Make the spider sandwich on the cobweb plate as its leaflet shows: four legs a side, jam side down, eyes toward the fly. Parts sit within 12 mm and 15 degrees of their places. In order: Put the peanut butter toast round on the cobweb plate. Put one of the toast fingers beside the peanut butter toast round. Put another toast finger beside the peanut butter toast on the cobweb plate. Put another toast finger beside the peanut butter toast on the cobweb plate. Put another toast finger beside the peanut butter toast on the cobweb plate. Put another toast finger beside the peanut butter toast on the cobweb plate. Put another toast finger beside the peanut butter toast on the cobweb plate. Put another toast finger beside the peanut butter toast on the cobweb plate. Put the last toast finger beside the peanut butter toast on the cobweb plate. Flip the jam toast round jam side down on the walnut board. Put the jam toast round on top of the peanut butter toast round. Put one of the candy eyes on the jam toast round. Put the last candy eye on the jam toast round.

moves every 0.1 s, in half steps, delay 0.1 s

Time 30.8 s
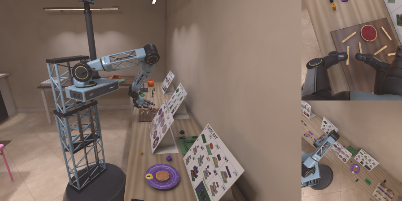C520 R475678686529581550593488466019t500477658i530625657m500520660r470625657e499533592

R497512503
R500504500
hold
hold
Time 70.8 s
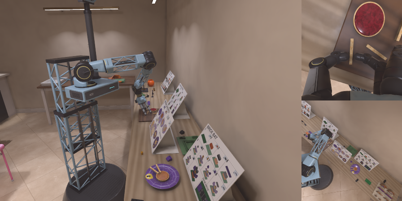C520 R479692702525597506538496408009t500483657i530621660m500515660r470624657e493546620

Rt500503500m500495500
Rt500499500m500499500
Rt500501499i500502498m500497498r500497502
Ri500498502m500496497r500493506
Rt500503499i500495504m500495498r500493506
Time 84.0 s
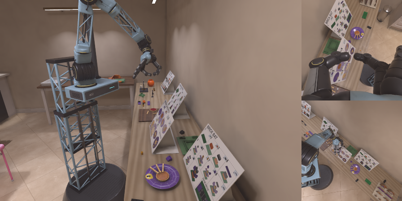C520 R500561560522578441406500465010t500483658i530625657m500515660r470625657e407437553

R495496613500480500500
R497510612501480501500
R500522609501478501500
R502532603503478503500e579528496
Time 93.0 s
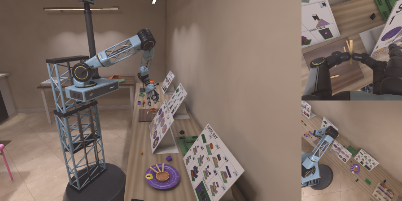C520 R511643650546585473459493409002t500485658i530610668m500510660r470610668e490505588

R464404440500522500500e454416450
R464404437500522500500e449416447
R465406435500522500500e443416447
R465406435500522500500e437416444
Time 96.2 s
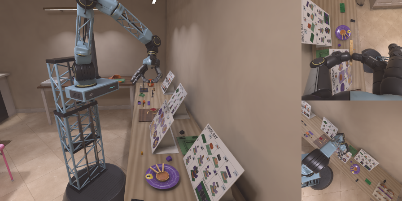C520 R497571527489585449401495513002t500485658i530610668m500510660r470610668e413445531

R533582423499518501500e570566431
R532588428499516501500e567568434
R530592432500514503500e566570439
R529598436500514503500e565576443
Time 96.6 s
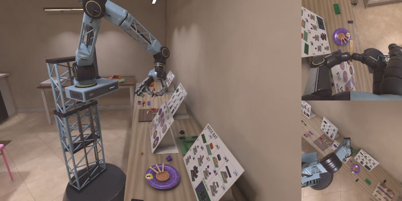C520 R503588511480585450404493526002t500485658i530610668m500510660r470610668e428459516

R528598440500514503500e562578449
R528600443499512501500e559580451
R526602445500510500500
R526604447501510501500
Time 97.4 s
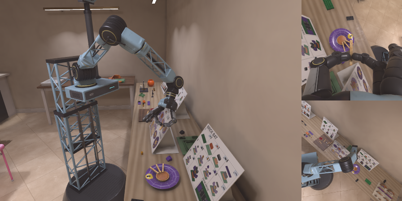C520 R513629489467584457410487543002t500485658i530610668m500510660r470610668e451492498

R519612460501508499500
R519612463501508499500
R519612463503508500500
R519610466504506499500
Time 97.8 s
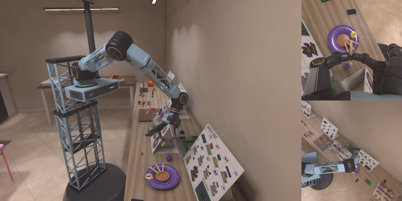C520 R517651481464584461414486548002t500485658i530610668m500510660r470610668e459511492

R518606467503506497500
R517596472501504499500
R513580479501504499500
R510564484
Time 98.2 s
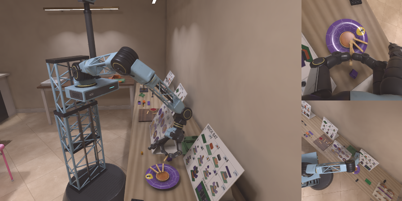C520 R520671474461585464416484552002t500485658i530610668m500510660r470610668e464530489

R506546489501502499500
R503530494
R501516499
hold
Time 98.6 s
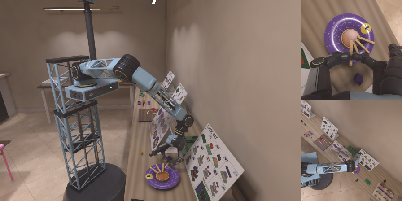C520 R521680472461585466417483553002t500485658i530610668m500510660r470610668e466539489

hold
hold
hold
R500504500
R501510501
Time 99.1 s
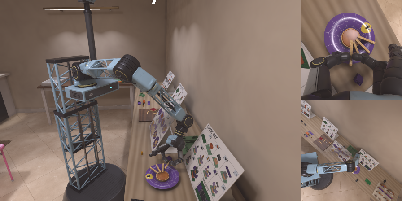C520 R521681472461585465417484553002t500485658i530610668m500510660r470610668e466540489

R501520501500498500500
R501524501
R500526500499498499500
R503524500499498499500
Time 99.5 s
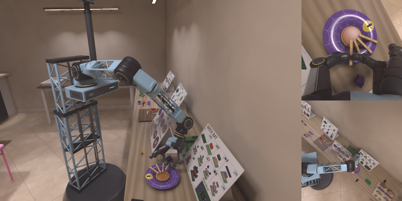C520 R521684473462585465416484552002t500485658i530610668m500510660r470610668e467542489

R501522501
R500516500
R499510499
R500504500
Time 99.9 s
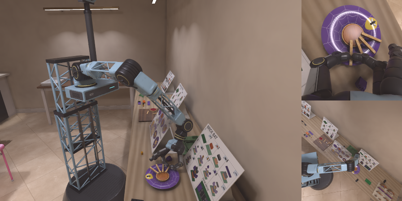C520 R521689473462585464416484552002t500485658i530610668m500510660r470610668e468546490

hold
hold
hold
Rt500501500
Rm500499500
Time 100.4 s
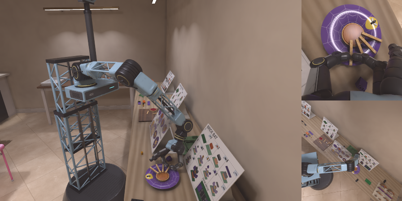C520 R521689473462585464416484552002t500485658i530610668m500510660r470610668e468546490

Rt500499500m500501500
hold
Rt500498500m500502500
Rt500497500i500507495m500505500r500507495
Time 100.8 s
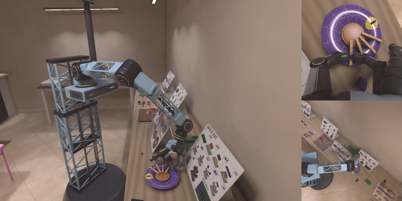C520 R521689473462585464416485552003t500484658i530610668m500510660r470610668e468546490

Rt500498500i500511492r500511492
Ri500511492r500510492
Ri500508494r500508494
R500494500
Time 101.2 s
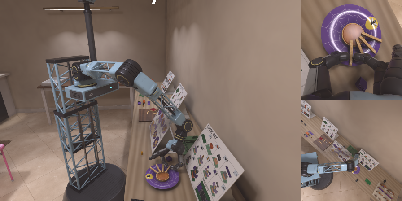C520 R522689473462585464416485552009t500482658i530622660m500515660r470620660e468546490

R499488501i500502498r500503498
R497474503500498500500
R496460510500496500500t500501500
R495440517499494499500i500503497
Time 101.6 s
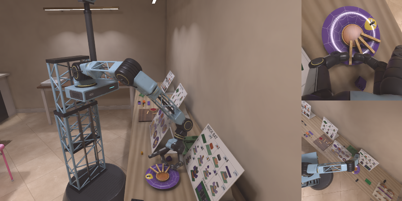C520 R521686473463585464416485551010t500482658i530623659m500515660r470625657e468544490

R492426523497492500500e483430500
R488410530497488500500e480418503
R485400535497486500500
R483392543494486500500
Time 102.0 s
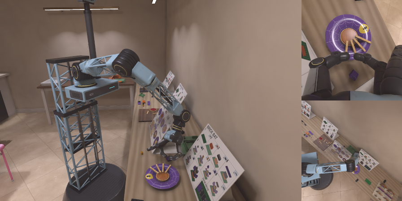C520 R520673477466585460412486546009t500483658i530622659m500515660r470625657e465530490

R482390547494484500500
R479392550496482501500
R478394551497482500500
R476400558496480499500e466406529
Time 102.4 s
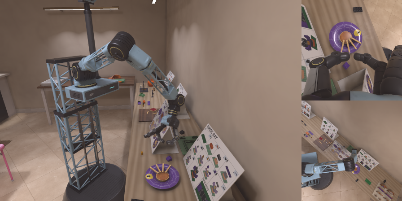C520 R516651486472584454407489536009t500483658i530622659m500515660r470625657e460509495

R475404565496478499500
R472412574497476497500
R470418579497474497500
R468426587499472496500
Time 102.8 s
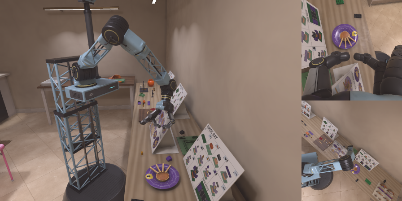C520 R512631498482583448403492521009t500483658i530622659m500515660r470625657e453489501

R468432595500472497500
R468442598500472497500e469436546
R467450602500472497500e472444546
R468460606501472496500e479452547
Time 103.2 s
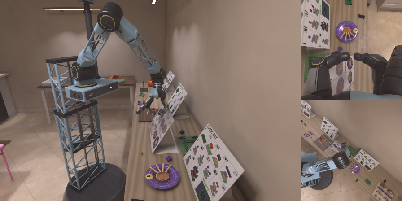C520 R505618517496583444400495501009t500483658i530622659m500515660r470625657e446474511

R471468609501472496500
R476478613503474497500
R478488616503474500500
R481498616503476500500
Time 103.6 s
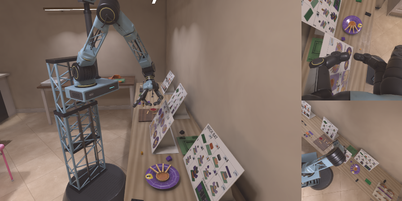C520 R500611538509583445402499482009t500483658i530622659m500515660r470625657e443465522

R484508616501478499500e543510542
R490518616501480499500
R497524615501480501500
R501532613500478503500
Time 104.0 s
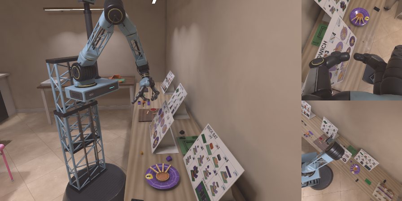C520 R496612562519583448406500466009t500483658i530622659m500515660r470625657e451466531

R502538612500480503500e578548557
R507544610500480503500e581558560
R511548609499480501500e580562564
R514554606499480501500e577566573
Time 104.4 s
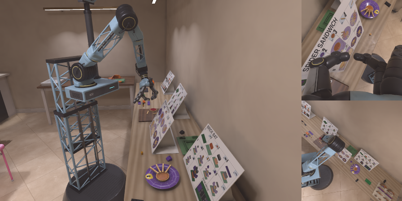C520 R497619584524583450412498453009t500483658i530622659m500515660r470625657e466475543

R515556605499480501500e573568577
R518560602499480501500e566570579
R519564597497478503500e560574581
R522568595497478503500e553576580
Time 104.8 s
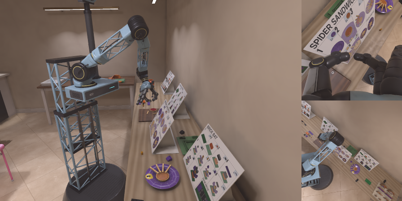C520 R500630605530583453419496442009t500483658i530622659m500515660r470625657e481489559

R523568593497478500500e547576580
R525572592497478500500
R525574589497476500500
R526578585497476500500
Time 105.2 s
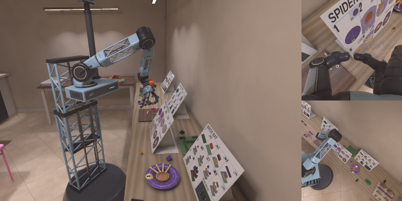C520 R505644625535582455428493430009t500483658i530622659m500515660r470625657e491504576

R528580580497476500500
R526584576499478501500
R525584572499478501500
R523580562499480501500
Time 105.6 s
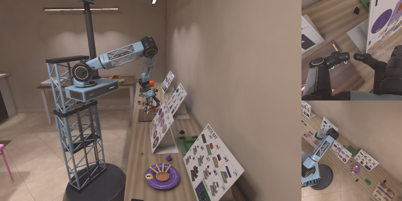C520 R510660641541581458440489421009t500483658i530622659m500515660r470625657e495520592

R519572552500484500500e508568547
R516560538500488500500e506558531
R512546525501490499500
R507530515
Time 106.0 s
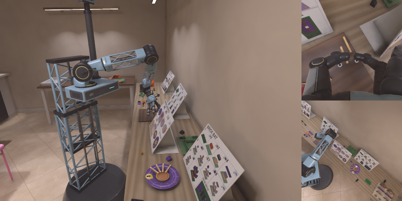C520 R514675652544581461449487415009t500483658i530622659m500515660r470625657e497534602

R501518507
R501508501
R501502499500498500500
hold
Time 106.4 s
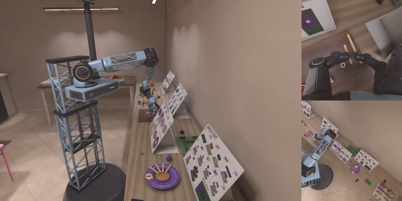C520 R515680655546581463451488413009t500483658i530622659m500515660r470625657e497538604

R500498500500500500500
hold
R500502500t500496500m500504500
R499508499t500495500m500505500
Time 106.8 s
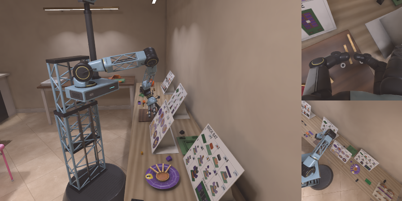C520 R515680655546581463452488413010t500482658i530622659m500516660r470625657e497538604

R499518499
R500528500
R500534500500498500500
R501536501
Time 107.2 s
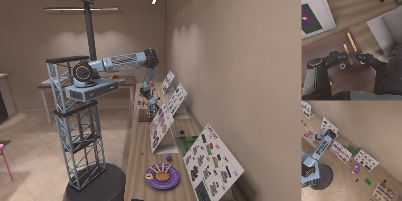C520 R515685655546581463452488413018t500478658i530622659m500520660r470625657e497542606

R499530501
R499526501
R500516500
R501510499
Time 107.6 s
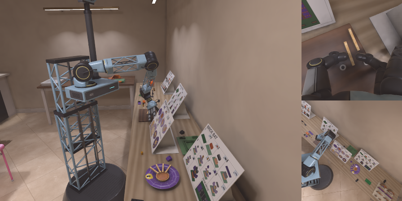C520 R515690655546581463452487413018t500478658i530622659m500520660r470625657e497546607

hold
Rt500499501
hold
Rt500498502
hold
Rt500500502i500502498m500498500
R499502499t500504501m500495500
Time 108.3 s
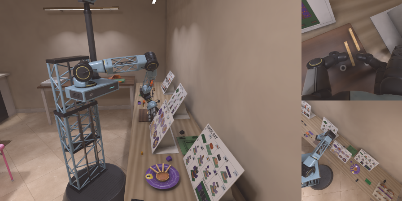C520 R516691655546581464452488413018t500478657i530622659m500520660r470625657e497546607

hold
Rt500504501m500495500
Rt500503501m500495500
Rt500503500m500495500
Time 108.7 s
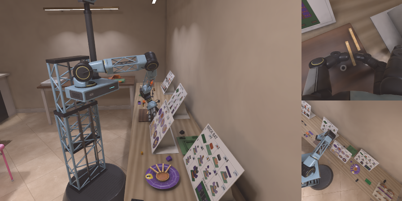C520 R516691655546581464452488413008t500482657i530621660m500514660r470625657e497546607

Rt500503500m500495500
Rt500499500m500499499
Rt500501499i500501499m500497497r500498502
Ri500496503m500496497r500493506
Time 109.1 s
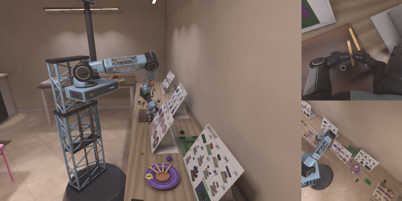C520 R515691655546581464453488413005t500483658i530621660m500512660r470624657e497546607

R499500499t500503499i500494505m500496498r500491508
R499496499i500494504r500491507
R499492499i500497502r500493505
R499484499t500501500m500498500r500498502
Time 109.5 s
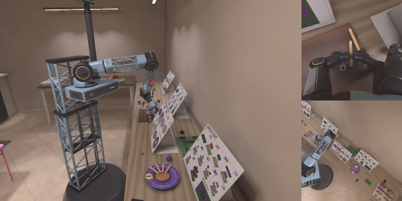C520 R515690655546581463452488413002t500484657i530610669m500510659r470611668e497546607

R499476499i500504497r500503497
R501464499i500506495r500506496
R501460499t500502499i500507495r500503498
R500466500r500498501
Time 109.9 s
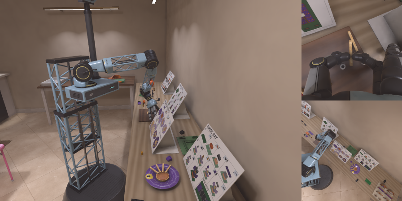C520 R515685655546581463452488413002t500484658i530610669m500510659r470614666e497543606

R499476501r500500499
R499488501m500498499r500501499
Ri500502499r500498501
hold
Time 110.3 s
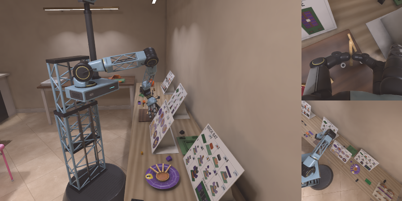C520 R515681655546581463452488413002t500484658i530615665m500510659r470614665e497538605

hold
R500494497i500499501
R499486493500502500500
R496472484501504499500
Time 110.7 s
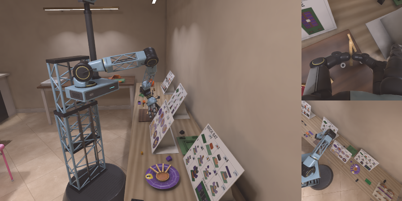C520 R515680655546581463452488413002t500484658i530616664m500510659r470610668e497538605

R493460473501506499500i500501499
R490446462501510499500
R487436451503514500500
R485424441503516500500e494436441
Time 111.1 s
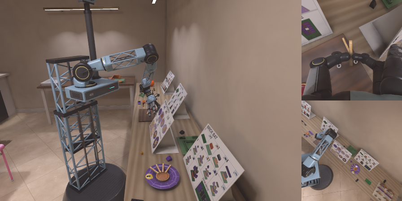C520 R514671649545581462448489415002t500484658i530614666m500510659r470610668e497531600

R484416431501518499500e491428429
R481414422501520499500
R481416420503522500500
R482420415503522500500
